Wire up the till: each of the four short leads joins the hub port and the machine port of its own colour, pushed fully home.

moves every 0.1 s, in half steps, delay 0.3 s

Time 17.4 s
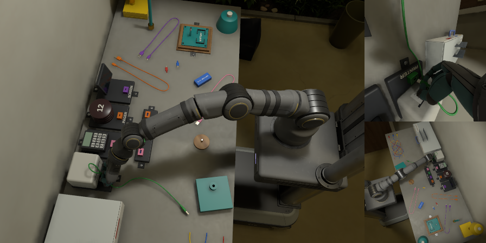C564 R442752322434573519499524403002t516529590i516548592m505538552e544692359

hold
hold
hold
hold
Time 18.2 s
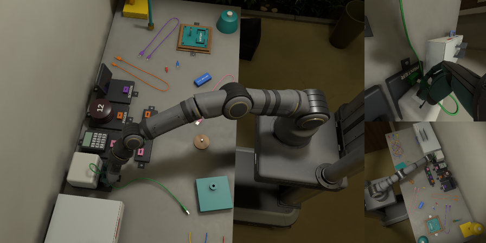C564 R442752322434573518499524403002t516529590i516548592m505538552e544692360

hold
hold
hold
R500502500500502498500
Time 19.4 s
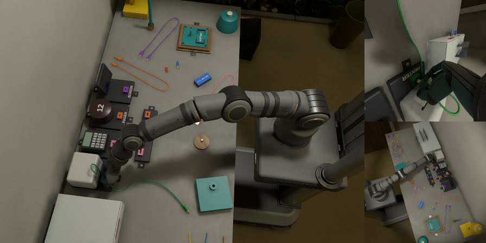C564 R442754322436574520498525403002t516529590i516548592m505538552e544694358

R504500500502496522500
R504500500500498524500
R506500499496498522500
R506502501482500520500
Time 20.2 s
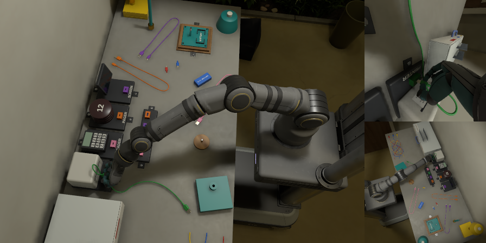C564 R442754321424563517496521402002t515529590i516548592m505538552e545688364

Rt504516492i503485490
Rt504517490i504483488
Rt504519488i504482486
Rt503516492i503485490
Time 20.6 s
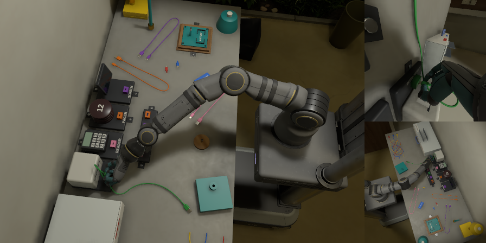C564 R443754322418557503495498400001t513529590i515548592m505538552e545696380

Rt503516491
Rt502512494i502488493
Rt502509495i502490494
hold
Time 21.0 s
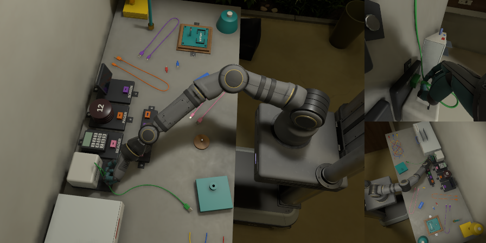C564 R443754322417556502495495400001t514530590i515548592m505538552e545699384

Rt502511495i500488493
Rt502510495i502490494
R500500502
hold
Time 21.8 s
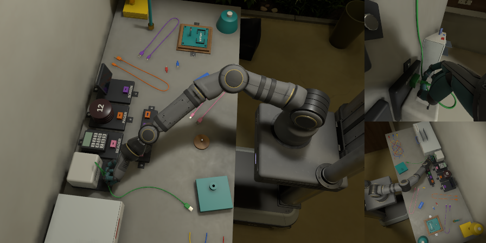C564 R443754322417556502495495400001t515530590i519548592m505538552e545699384

Rt502510495i502490494
hold
hold
R498502500498504500500t502512494i503489493
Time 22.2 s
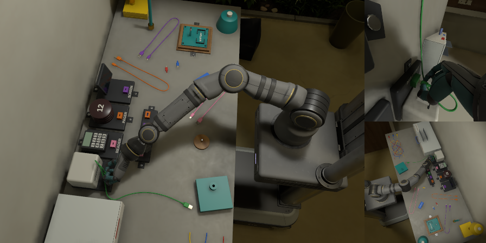C564 R443754322417556502495495400001t514530590i516548592m505538552e546699384

R498504500498506498500i503488493
R498508500498508496500
R498512502t502514492i503486491
R498514502t503517490i504484489
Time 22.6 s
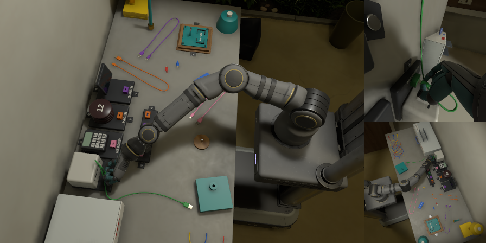C564 R443754322417556502494495400001t514529590i515548592m505538552e546699384

R498516502t503519489i504482487
R498516502t505520487i505480485
R498518502t505522486i505478483
R498518502t506522485i506478482
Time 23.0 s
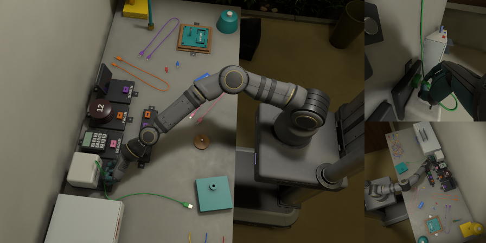C564 R443755322418557504491494401001t513530590i515549592m505538552e545699383

hold
R498516500
hold
hold
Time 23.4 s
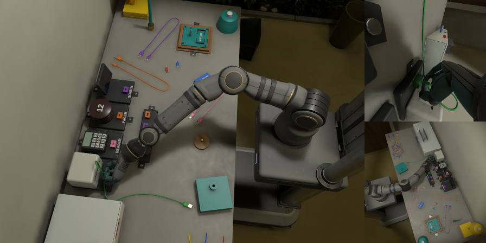C564 R443755322418557504490494401000t511531589i515549593m505538552e545700383

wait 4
R498508500t507521487
R498504500t506515492i504484489m500499503
Rt504504499i501495496m500498506
R498502500t504496501i500502499m500497508
R498492498501500494500i500503499m500499507
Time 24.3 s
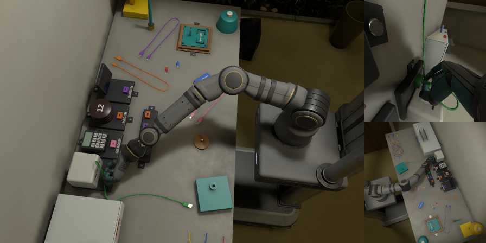C564 R443756323418557505490494401000t511531589i515549592m505538552e545700383

R500478498505502490500t503496501
R500464498507502485500t502497501i500502500m500501503
R500458500509504485500t500499501i500501500
R500466500i500500501m500501501
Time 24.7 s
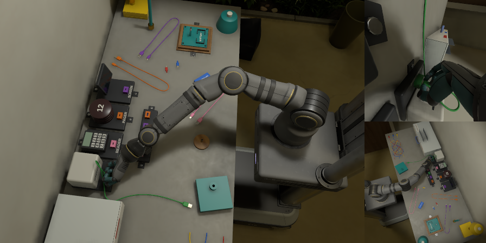C564 R442756322419558505491495401003t515528590i515551591m505535561e545700383

R500476500503502494500i500499500
R500488502
hold
hold
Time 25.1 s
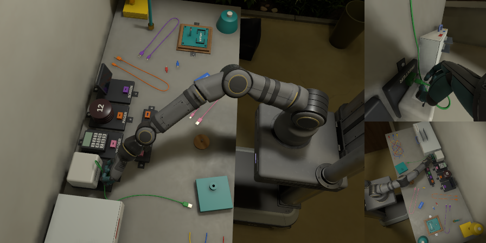C564 R443751322423563508489499401006t515526591i515553592m505536563e545691377

hold
R500500500t499505499i500495500
hold
Rt500504500i501495500
Rt500503500i500495500
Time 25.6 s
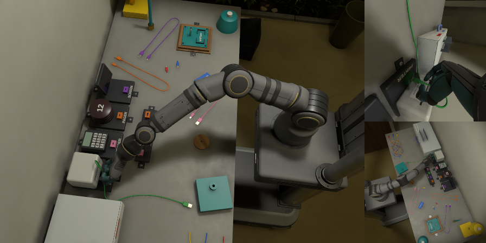C564 R443750322424564508489500401005t515527591i515552592m505537563e546689376

Ri500495500
Rt500503500i500499500
Rt501503498i501496498m500500499
Rt502511494i503489493m500500497
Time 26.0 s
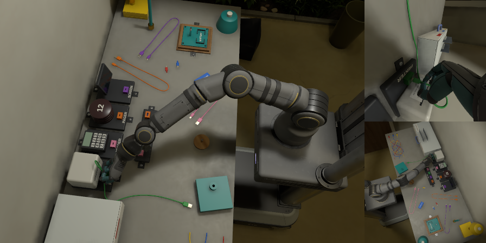C564 R443750322424564508489500401000t515531591i516547592m505537563e546689375

Rt503516489i504484488
Rt503517488i504483487m500500497
R500502502m500500497
R500504502
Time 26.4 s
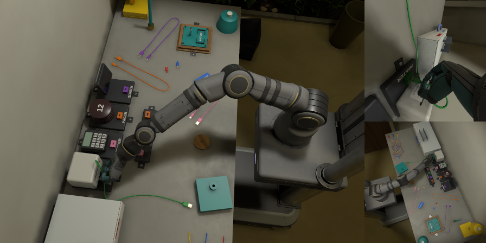C564 R443750322424564508489500401000t515532590i516545592m505537561e546689375

R500508502m500500497
R500512502
R498514502m500500497
R498518502
R498518500
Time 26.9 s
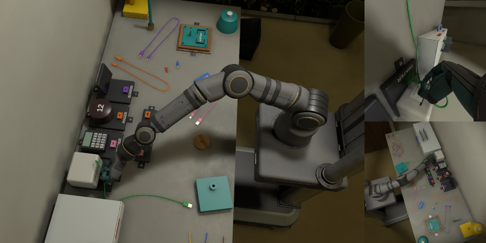C564 R443750322424564508489500401000t515533590i516545592m506537557e546689375

R500518500t503517489i504483488m500501498
R500520500
hold
hold
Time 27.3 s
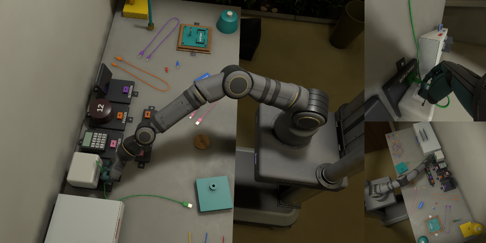C564 R442751322423564508489499401000t515533590i516545591m506537554e545690376

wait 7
R500506502t502515491i503485490m500500501
R500498502500500500500t501507496i501494495m500499504
R500496504t500497499i499504499m500498507
R502494504t500494500i499508500m500499505
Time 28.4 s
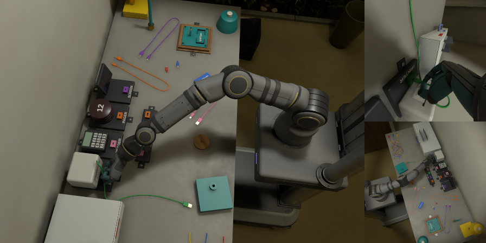C564 R442751322423564508488499401000t515533590i516545591m506538553e545691376

R510484503t500493501i499509501
R525470506i499506501m500500502
R550452518500504498500i500502500m500500504
R573442534499508494500
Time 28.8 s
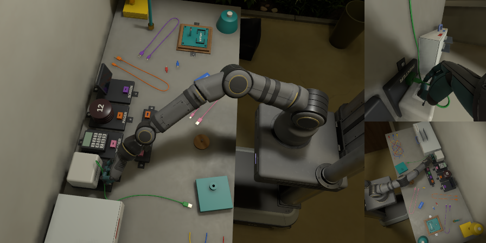C564 R443751322424564508489499401001t515529589i515550591m506536559e545690376

R585442559497520484500i500499500
R589448581494534472500
R590458595491544465500
R591464603489550463500t500501500
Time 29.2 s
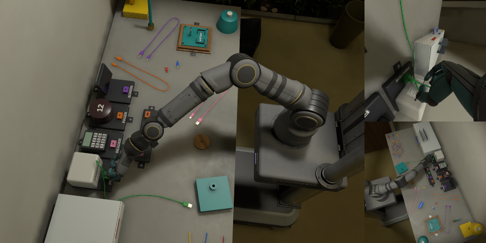C564 R450744325424565510486499401007t515526590i515554591m506536562e549682380

R596470606487552463500e594402470
R593474602485550465500e590418470
R571482576488536473500e566444476
hold
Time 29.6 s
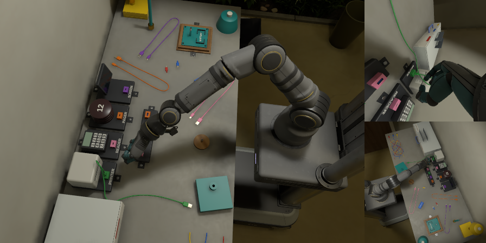C564 R464738339440577521465499406007t515526590i515553592m506536563e562664381

hold
hold
hold
hold
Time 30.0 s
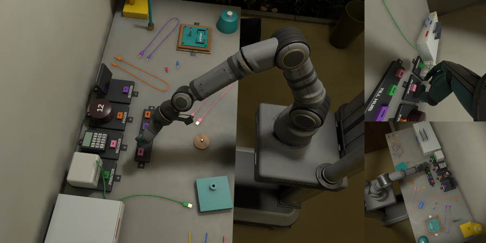C564 R475735350455585526449499414006t515526590i515553592m506536563e573654377

B500501500
B500509500
B500524500
B500540500
B499551501
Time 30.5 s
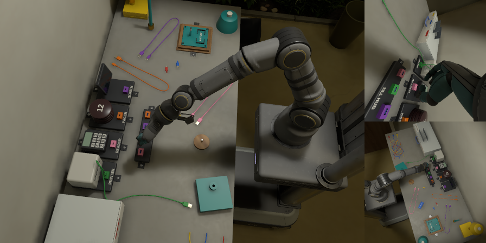C564 R476735351456586526448499415006t515526590i515553592m506536563e573654377

B499554501
B499550500
B500540500
B500525500
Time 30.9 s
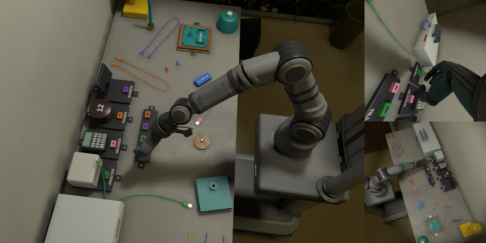C564 R474735336456586526448499415006t515526590i515553592m506536563e572654362

hold
hold
hold
hold
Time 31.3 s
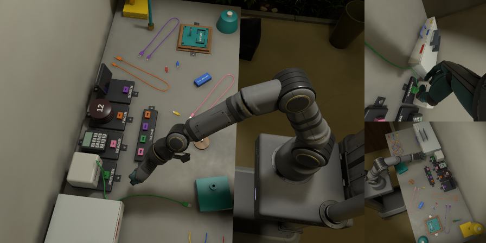C564 R472735318456586527448500415006t515526590i515553592m506536563e570654345

hold
hold
hold
R528494528493512493500
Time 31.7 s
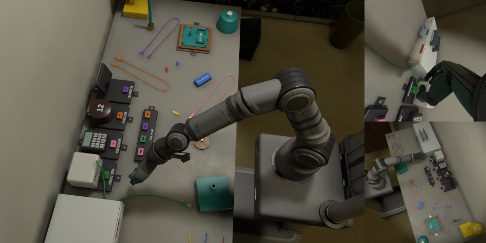C564 R472735319456586526448499415006t515526590i515553592m506536563e570654345

R557490553489526483500
R585488579482540475500
R602488592478546472500
R611490599471552470500
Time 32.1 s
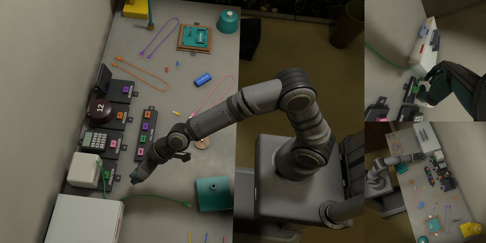C564 R474735320458587526446499416006t515526590i515553592m506536563e571653345

R615494601469554470500
R615498601465556471500
R615502601462558473500
R611506599458558475500
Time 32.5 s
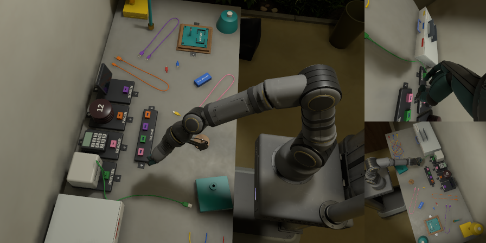C564 R490733334477595523427499432006t515526590i515553592m506536563e582647343

R604510595456558478500
R594514592456558482500
R586518591455560486500
R576522588455560490500
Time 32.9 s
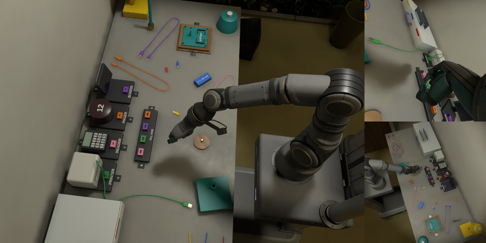C564 R508734349495600507410499457006t515526590i515553592m506536563e593644339

R565526585453560492500
R553532582453558496500
R541536581454558500500
R523540582454558504500
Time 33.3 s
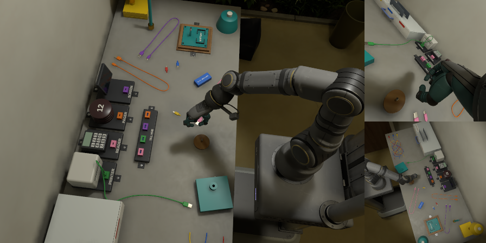C564 R521737362501599483401499488006t515526590i515553592m506536563e596643339

R509542584455560508500
R495546585457558512500
R491548581459558516500
R488548571461554517500
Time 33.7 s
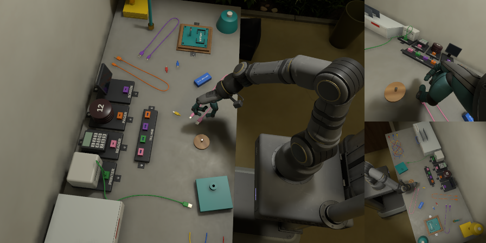C564 R527742374492591460402500519006t515526590i515553592m506536563e595645347

R491548559465550519500
R496550545473540516500
R501550532483530511500
R502538518491518507500
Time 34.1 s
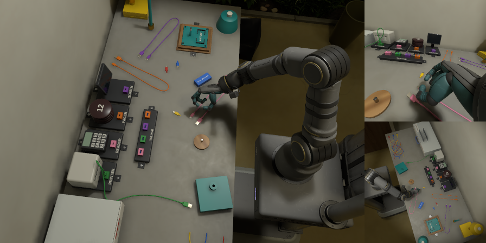C564 R525749385471579446412500547006t515526590i515553592m506536563e592650361

hold
hold
hold
hold
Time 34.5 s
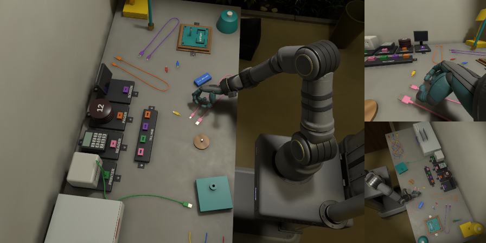C564 R525755390457571444420500561006t515526590i515553592m506536563e591656370

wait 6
R498500500
hold
hold
R498504482t499494500i499506500
R501510464
R502514448
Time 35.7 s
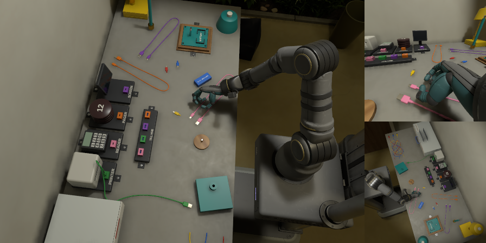C564 R525756390457571444421500561006t515526590i515553592m506536563e591657371

R505516443
R506522447
R506528453
R503532468
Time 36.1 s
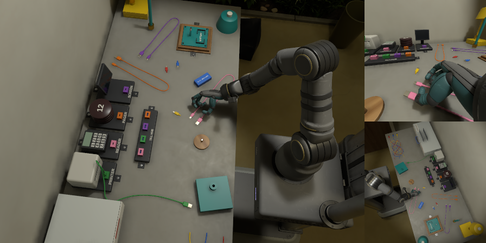C564 R525758385457571444421500561014t514521590i514559592m506536563e590657371

R502530482
R505522488
R511512489
R517504485
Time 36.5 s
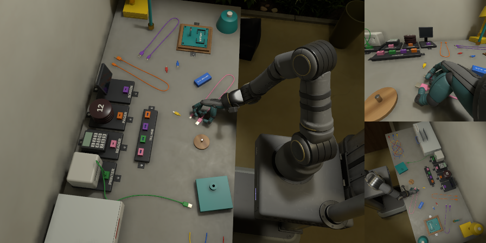C564 R526761378457571444421500561015t514520590i514559592m506536563e589657371

R521500484
R517500487
hold
hold
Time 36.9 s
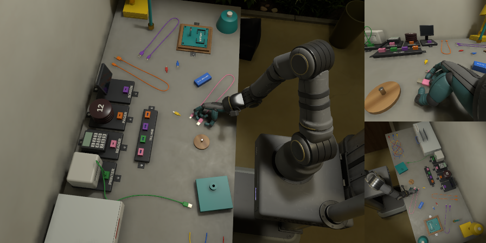C564 R527764376457571444421500561015t514520590i514559592m506536563e589659373

hold
Rm499500500
hold
Rm499501499
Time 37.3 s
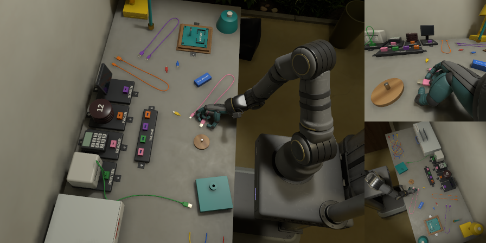C564 R529764375457571444421500561015t514520590i514559592m506536563e590658372

R498498500t501503500i501497500
R498488500t501505500i501495500
R497478506m501500501
R492472523i500496500
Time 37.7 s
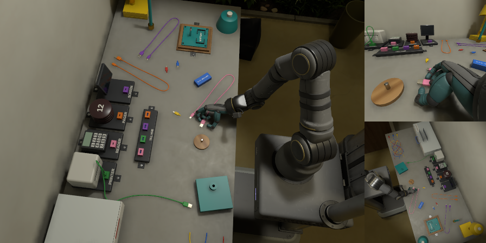C564 R529764375457571444421500561015t514520590i514559592m505537562e590658372

R486474543
R481476558t500499500i500499500
R478480566t500502499i501495498m500500499
R478480568500502500500t500499500i500499500m499500500
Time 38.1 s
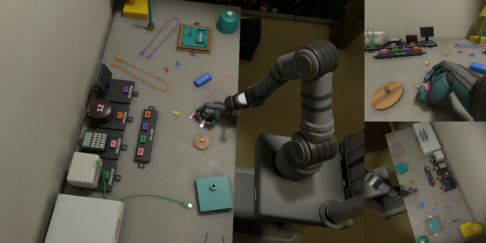C564 R529761376457571444421500561008t515525590i515554592m505537562e590656370

R479482564t500502499i500496499m500500499
R486486545t500500501i500502501m500500501
hold
hold
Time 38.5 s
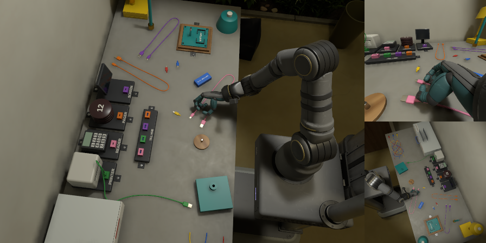C564 R526758386457571444421500562006t515526590i515551591m505537562e590657371

hold
hold
Rm500500499
R498500500
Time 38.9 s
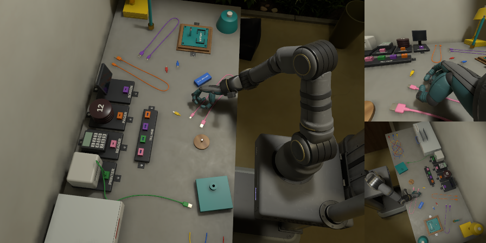C564 R524756391456571445421500562006t515526591i515553592m505537563e590657371

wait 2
R489504491
R480508480
R473514470
R471520468
R476526472
R480532476e490520521
